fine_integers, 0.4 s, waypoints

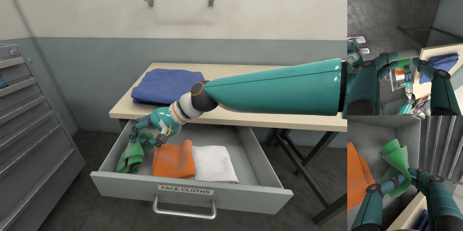R 497 141 760, 1 75 -66, 0 66 75, 3, tips 0 -8 141, 12 12 146, -12 12 146. L 408 387 950, 34 -21 -91, 94 1 35, 30, tips 0 24 146, 12 -23 147, -12 -23 147. Base. Head 6 34. Camera 196 9 1061, 82 8 -56, 10 -100 0
49659,14141,76040,82,28521,12851,290,0,-779,14146,1152,1244,14626,-1152,1199,14637,40830,38682,94998,19587,19072,1372,3024,0,2432,14586,1152,-2307,14680,-1151,-2295,14707,0,0,0,974,5989

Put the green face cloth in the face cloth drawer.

49650,10209,73948,94,28502,12933,0,0,1139,13006,1152,-808,13574,-1152,-889,13586,40838,38652,94976,19590,19073,1373,3021,0,2442,14583,1152,-2317,14674,-1151,-2305,14701,2,-12,0,953,5989
